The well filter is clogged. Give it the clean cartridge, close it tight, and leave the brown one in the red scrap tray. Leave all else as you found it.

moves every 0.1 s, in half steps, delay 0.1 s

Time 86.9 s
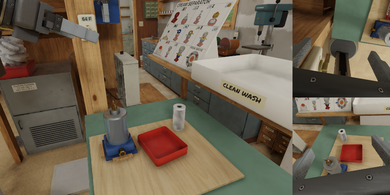C525 R469511353566541563568502427110e398474252 L455506475500600500530500405110e392449466

hold
L505494490504502498500
L512484477508508495500e490486477
L517470455515514489500e476470466
L519458437521518484500e463460455
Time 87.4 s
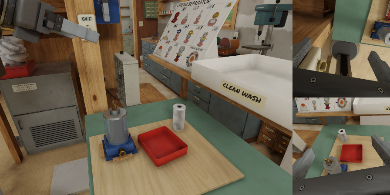C525 R469511353566542563568501427110e398474252 L456504472502600504527503404110e391449463

L516452421524522480500e458458449
L510450417524526478500
L504450416524528478500
L498452418522528476500
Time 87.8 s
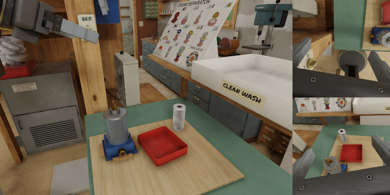C525 R469511352566541563568502427110e398474252 L460495457517597518512516402110e384441453

L492454421520526477500
L486456423518526477500
L485464435515522481500
L486472449511516485500
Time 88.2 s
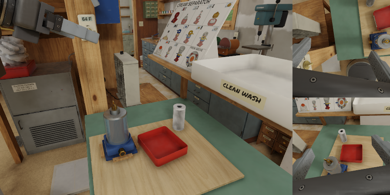C525 R469511353566541563568502427110e398474252 L458486441536589527498530404110e375434447

L492484469507510492500
L499494488
hold
hold
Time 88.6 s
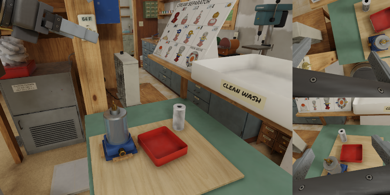C525 R469511352566541563568502427110e398474252 L457483435542586529494534406110e371432444

hold
hold
hold
L498500500
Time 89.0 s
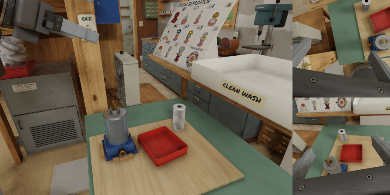C525 R469511353566541563568502427110e398474252 L457483436542586528494534406110e371432444

hold
L498500502
hold
hold
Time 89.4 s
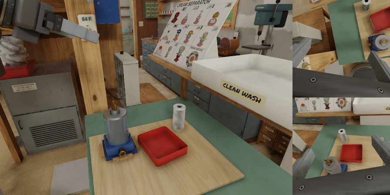C525 R469511353566541563568502427110e398474252 L457483436542586528494534406110e371432444

hold
B502500502
B511500512
B524501526
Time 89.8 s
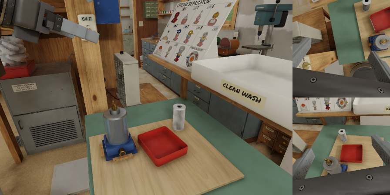C525 R469511353566541563569501427110e398474252 L456483436542586529495534406110e371431444

R509502509 B533501537
B532501534
B520500521
hold
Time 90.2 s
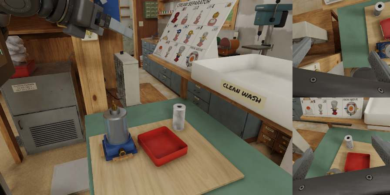C525 R486511373559542569575502434110e421474264 L466484454538587532503534406110e377431453

R473490482
L460482475
hold
L496498502500500498500
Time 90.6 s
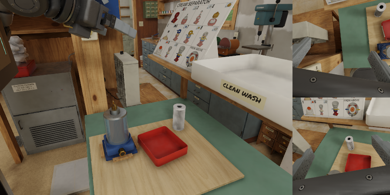C525 R483510372559541570576502435110e424475264 L463483453539586533504534406110e376430454

hold
hold
hold
R492496495
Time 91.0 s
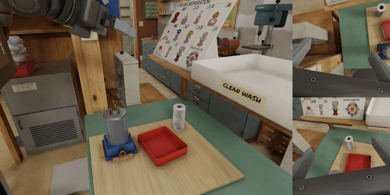C525 R486512374559542569576502435110e424474265 L466484455539587532504533406110e377431454

hold
R486494495500500498460 L486494495 B500500500
R502512498504498500460
R512536495510496503460
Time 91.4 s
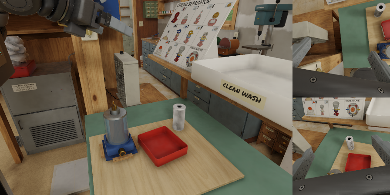C525 R483510372559541569576501435110e424474265 L462483453540586533504534406110e377431454

R513562483517492507460
R504580468523488508460
R497592464527484510460
R493602465525482514471
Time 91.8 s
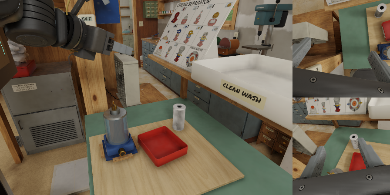C525 R486523369553534578579513441054e424496258 L465484455539586532504534406110e378431454

R494608477519480519500
R495614492512478525500e480568497
R494598504502480526500e508504505
R491572507494482522500e523488510
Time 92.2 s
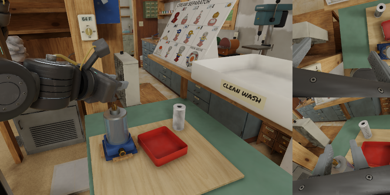C525 R485545364536531588583531455033e419525255 L464483454539586533504534406110e378431454

R489552507491484517500e527516516
R487546513487482517500e534548527
R484544523480480521500e551570544
R483536533472478520500e568560557
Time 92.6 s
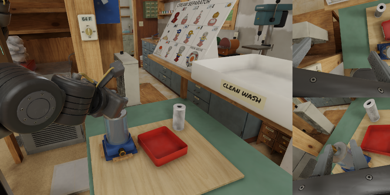C525 R482556367521541589584539462033e424528258 L464483454539586533504534406110e378432454

R483532539469478518500
R483524541467480514500
R479520539465482511500
R479516537463484509500e584490579
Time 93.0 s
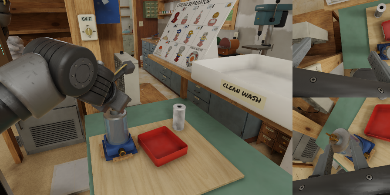C525 R479562374503560580585541466033e438538270 L464484454539586533504534406110e378431454

R481512535461484507500e580470576
R485510535462486503500e576458578
R487506535462490501500e570446578
R485504537462492499500e563428573
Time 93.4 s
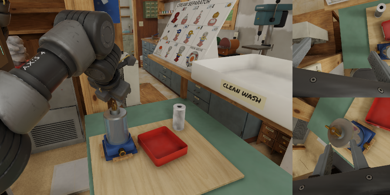C525 R475565381493578562587535465033e454533286 L464483454539586533504534406110e378431454

R485502535462494497500e555410570
R486500531462496497500e550398576
R488498529462498497500e544400584
R488496529462500495500e535400593
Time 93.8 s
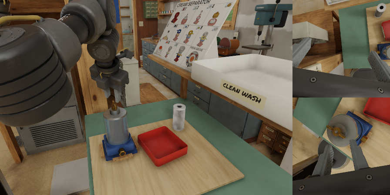C525 R473566388493592539589524460033e465517301 L464483454539586533504534406110e378431454

R490496529462502495500e527400600
R490494527462504495500e518406606
R490492525464506493500e508414605
R490492521468506494500e501428594
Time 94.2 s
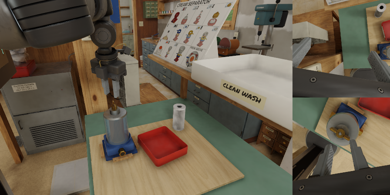C525 R470565393497599515589510455033e470498320 L464484454539586533504534406110e378431454

R495494514476504496500e496446574
R495496508486504499500e497470546
R498498502494502500500e498488520
Re500498506
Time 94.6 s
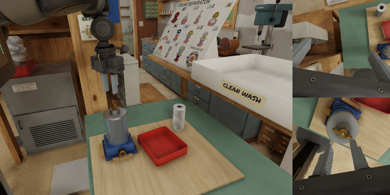C525 R469564396500600501587500451033e469486336 L464484455539586532504534406110e378431454

hold
hold
R500500502
hold
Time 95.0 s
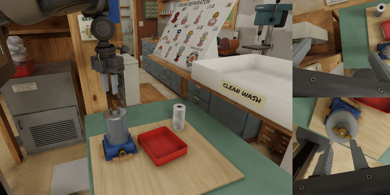C525 R469564396500600500587500451033e469486336 L464484454539586533504534406110e378431454

R500500502500522500500e494480502
R500500500500560500500e486454505
R500498500500590498500e475428508
R498498500500602498500e475432510 L498498500
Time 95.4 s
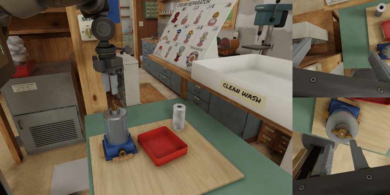C525 R469564396500600500572500431033e468482337 L464484454539586533504534406110e378432454

R498498500500604500500e485462507
R498498500500604500500
R502500500500604500500
R502502500500606500500e500502500
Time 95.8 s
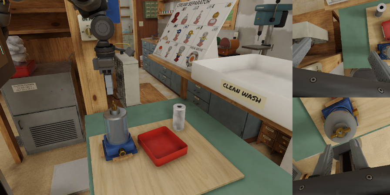C525 R469564396501600500509500400033e465474338 L464483454539586533504534406110e378431454

R502506500500588500500e496490504
R502514500500556500500
R502524502500530500500
R504536504500526500500
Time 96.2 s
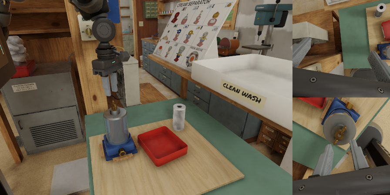C525 R470566396500600500459500409033e465474339 L464483454539586533504534406110e378432454

R506542504500524500500
R506544502500520500500
R504542500500516500500
R500542500500512498500
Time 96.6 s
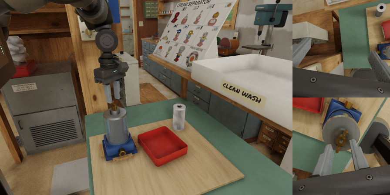C525 R471574397500600499445499416033e467480340 L464484454539586533504534406110e378431454

R498534502500490498500
R498518500500456500500
R500504500500432500500
R500500500500426500500
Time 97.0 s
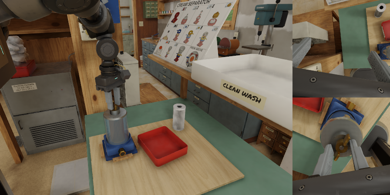C525 R471580397500600499458500409033e469484342 L464483454539586533504534406110e378431454

R500500500500420500500
R500498500500406500497
R500498500500418500496
R502498500500452500509
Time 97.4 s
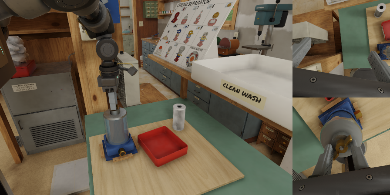C525 R471579397501600500516500401029e468483342 L464483454539586533504534406110e378431454

R500500502
hold
hold
R500500500
hold
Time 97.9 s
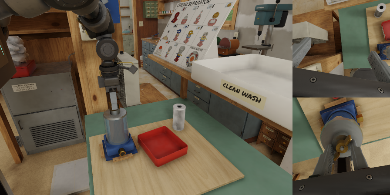C525 R471579397501600500528500404032e468483342 L464483454539586533504534406110e378431454

hold
R500500500500500500532
hold
hold
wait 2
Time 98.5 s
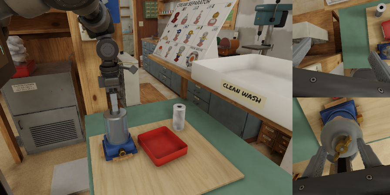C525 R471580397501600500528500404064e468483342 L464483454539586533504534406110e378431454

hold
R504496494500498500500
R511492483500492500500
R502492474500486500500e496486476
R476496470500484500500e496488472
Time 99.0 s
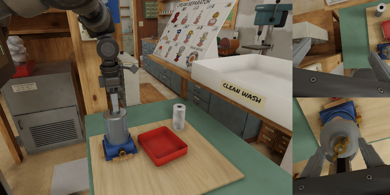C525 R472579396501600500530500405064e468482340 L464483454539586533504534406110e378431454

R469498462500484500500e495490464
R484500445500484500500e494496447
R516500445500484500500
R547500461500484502500
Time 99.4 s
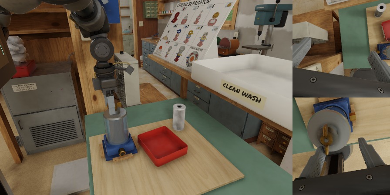C525 R468578388501600500541500409064e467480333 L464484455539586532504534406110e378432454

R565500489500484502500
R571500517500486500500
R553500544498486498500
R523498566498486498500
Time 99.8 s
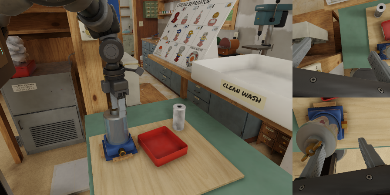C525 R479578384499600501551501414064e467481330 L464483454539586533504534406110e378432454

R485498563500484498500
R455498541500484498500
R441498508500484498500e496486504
R441498480500484500500
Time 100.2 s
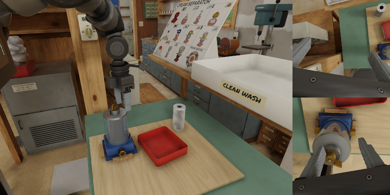C525 R478578395500600500560500420063e468481340 L464484455539586532504534406110e378432454

R463498457502484502500
R494500441502484502500
R528500448500484500500
R556500472500484500500
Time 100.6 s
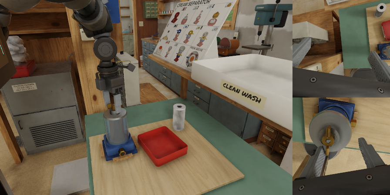C525 R471578388500600501568500427064e467480333 L464483455539586532504534406110e378432454

R566500505498486500500
R564500535498486500500
R538500557500484500500
R505500569500484500500
